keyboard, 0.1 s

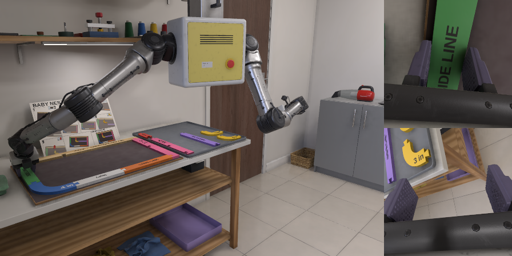R 462 384 1618, -66 56 50, 74 42 52, 94. L -712 477 1132, -29 88 38, 76 -3 65, 43. Base. Camera 513, 0 26 97, 100 1 0

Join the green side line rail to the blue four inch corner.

L> d1 f1 x10
